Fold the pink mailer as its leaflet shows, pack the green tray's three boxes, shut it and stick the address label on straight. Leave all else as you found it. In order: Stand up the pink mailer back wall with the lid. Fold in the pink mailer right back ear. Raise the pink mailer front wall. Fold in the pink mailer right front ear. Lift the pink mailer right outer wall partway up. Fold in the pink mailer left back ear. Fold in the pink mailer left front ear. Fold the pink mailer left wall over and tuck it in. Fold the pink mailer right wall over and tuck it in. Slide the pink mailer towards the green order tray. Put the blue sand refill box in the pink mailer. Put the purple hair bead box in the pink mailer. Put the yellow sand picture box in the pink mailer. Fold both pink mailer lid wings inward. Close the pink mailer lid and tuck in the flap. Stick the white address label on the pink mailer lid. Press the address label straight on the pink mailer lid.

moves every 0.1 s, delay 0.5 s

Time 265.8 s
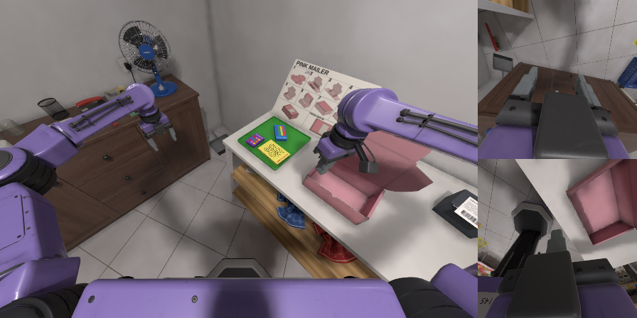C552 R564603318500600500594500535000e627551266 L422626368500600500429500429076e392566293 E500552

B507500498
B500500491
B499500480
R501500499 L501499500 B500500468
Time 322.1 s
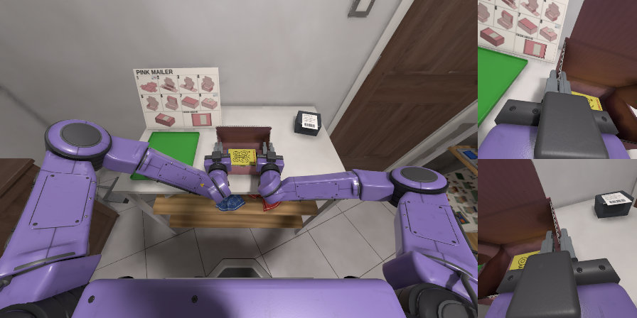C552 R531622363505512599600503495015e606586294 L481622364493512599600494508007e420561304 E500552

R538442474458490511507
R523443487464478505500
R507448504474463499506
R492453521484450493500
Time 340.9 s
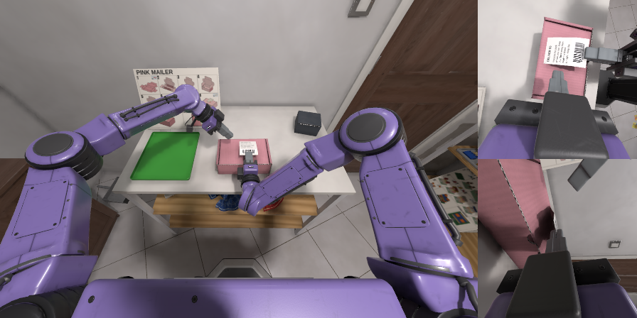C552 R512627355499514599500401514000e567555307 L494618371562579501501500400000e411567302 E500552

L521532503e520519504
L511531502e512518502
L505525501e505515500
L501516500e501508500
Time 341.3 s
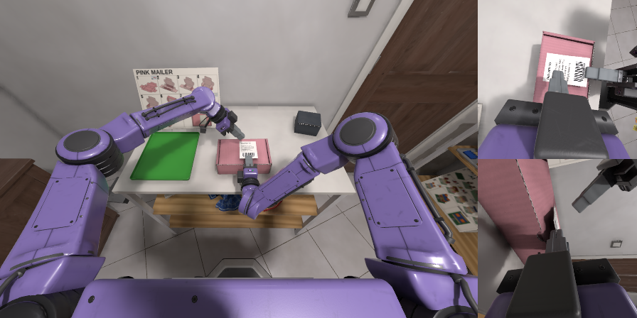C552 R512631354499514599500401514000e565558307 L507621373562579500500499400000e421568306 E500552

L500511500e500507499
R500499500
R500498499500500500507
R500497496
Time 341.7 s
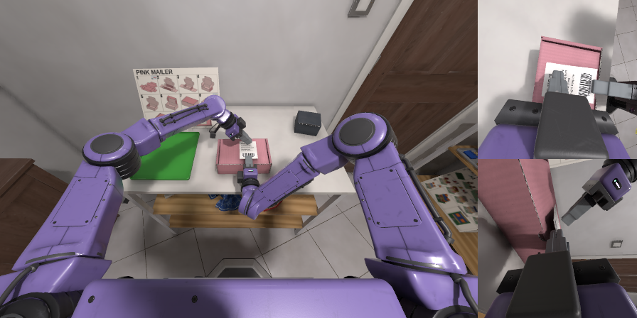C552 R512631354499514599500401514000e565559307 L514630374562579500500499400000e430574308 E500552

R500496491500500500504 L500506500500500501500
R501496484
R501495477 L500504500
R501492474 L500496500
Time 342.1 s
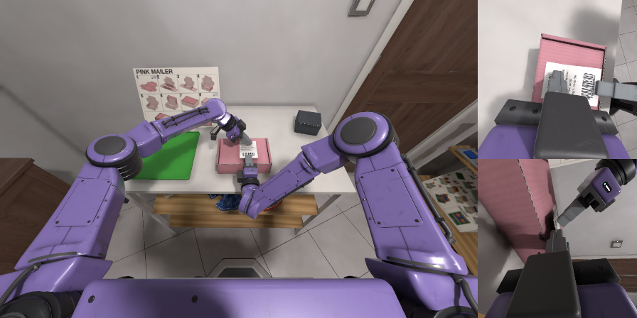C552 R512630355499514599500401514000e565558308 L514631374562578500501500400000e430574308 E500552

R504487474500500500509 L500488497
R522475480 L500484481
R543463488501500500537e544464485 L500485465
R562456499e556448472 L500497464
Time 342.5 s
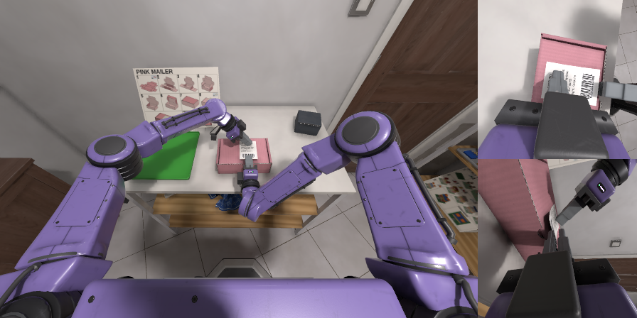C552 R512629351499514599500401514008e566558308 L514631374562578501501500400000e430575308 E500552

R572455509501501500540e561441461 L500508475
R577456517500501500540e559437447 L501516489
R574459520e553441441 L500518497
R554469515 L500513499
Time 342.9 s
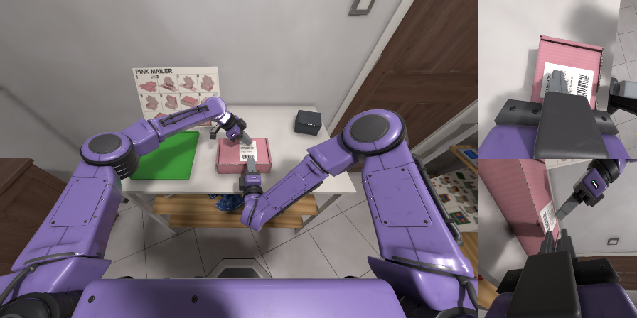C552 R517623343499514599500401514047e572553305 L514628370562579501501500400000e426571307 E500552

R532482507
hold
R504498502 L500504499
L500496499
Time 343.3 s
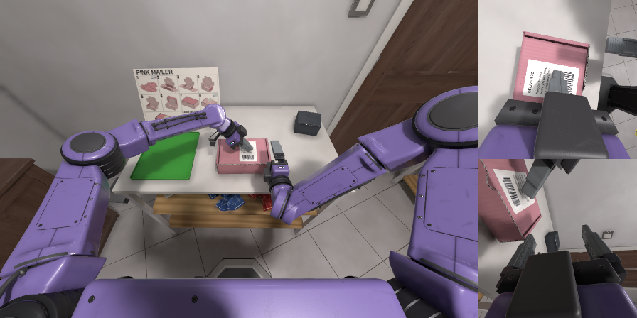C552 R536612346499514599500401514094e586540297 L514631364562579501501500400000e422570306 E500552

L500488496
L500485481e486489495
L500485467e478485492
L499497467e478492492
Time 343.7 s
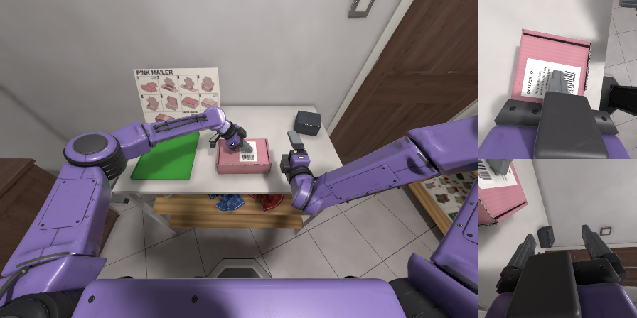C552 R547606349499514599500401514094e595530285 L514633364562579501501501400000e422571306 E500552

L499508477
L500515490
L500518497
L500513499
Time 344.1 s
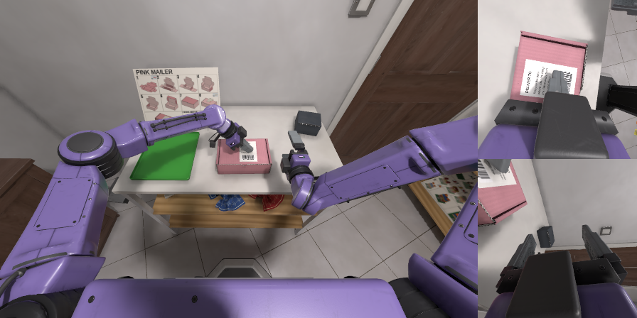C552 R547605349500514599500401514094e595530284 L514630362561579500501500400000e421569305 E500552

hold
hold
hold
hold
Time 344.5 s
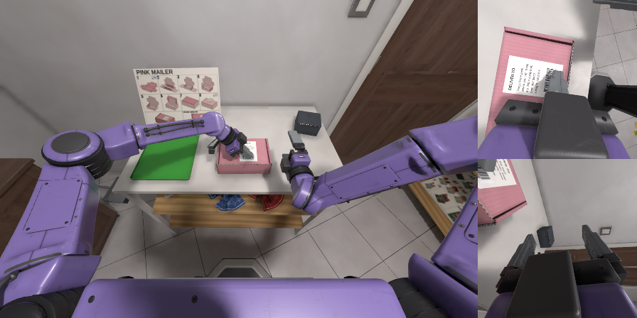C552 R547605349500514599500401514094e595530285 L514631355562579501501500400000e416568304 E500552

L496482499499500501514
L489461497499500501534
L472448496500500500500
L455450492500500500530e459479478
L439460489
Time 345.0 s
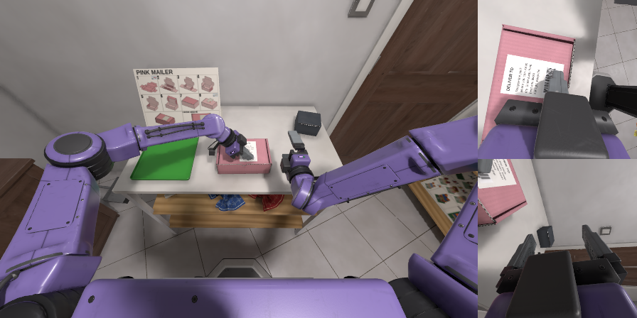C552 R547605349500514599500401514094e595530285 L514633355562578501501501400000e416569304 E500552

L431466487499501500531
L427469487
L430472487
L448480490
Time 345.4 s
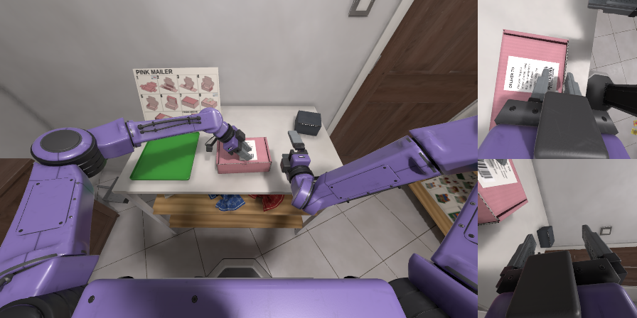C552 R547606349500514599500401514094e595530284 L511625354562579501501500400034e413564302 E500552

L469488494
L487495497
L496499499500500500500
L499500500
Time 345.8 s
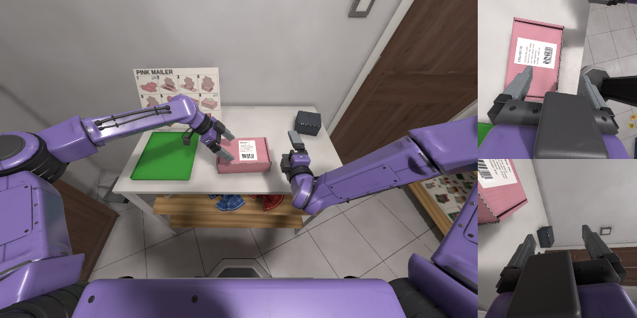C552 R547606349500514599500401514094e595530285 L492613351562579501501500400094e398560293 E500552

hold
hold
hold
hold
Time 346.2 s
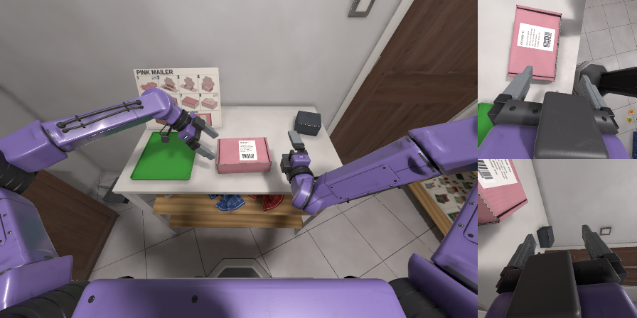C552 R547605349500514599500401514094e595530285 L479608349562579500501500400094e390559286 E500552

hold
hold
hold
hold
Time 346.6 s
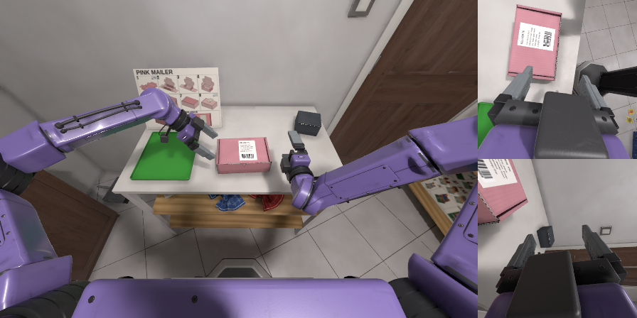C552 R547606349500514599500401514094e595530285 L479608348562579501501500400094e389559286 E500552

hold
hold
hold
hold
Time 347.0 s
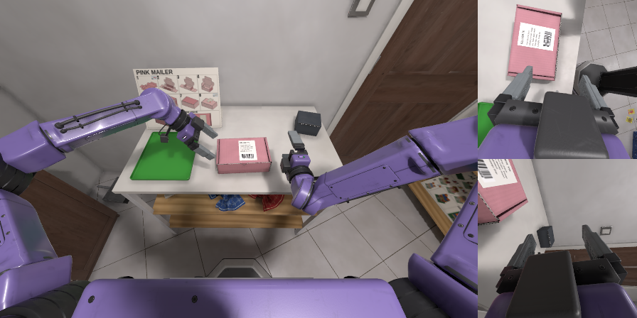C552 R547606349500514599500401514094e595530285 L479608348562579501501500400094e389559286 E500552

hold
hold
hold
hold
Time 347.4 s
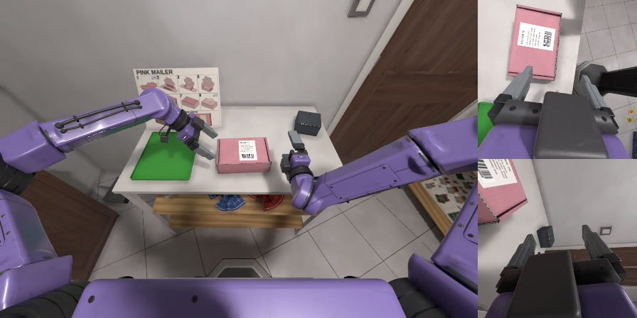C552 R547606349500514599500401514094e595530285 L479608348562579501501500400094e389559286 E500552

done
